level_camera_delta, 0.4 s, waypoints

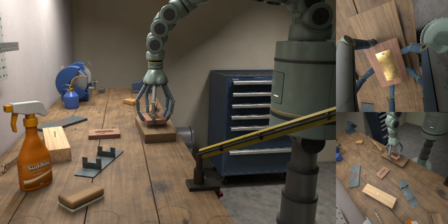R -46 313 1221, 0 100 1, 52 0 -85, 105, tips 0 -69 191, 41 -13 191, 25 35 191, -37 51 192, -49 -16 192. Camera 375, 0 23 97, 100 -1 0

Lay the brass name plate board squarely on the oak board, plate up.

R500512500500500500448t500517499i483504496m489487496r510482498l521507495
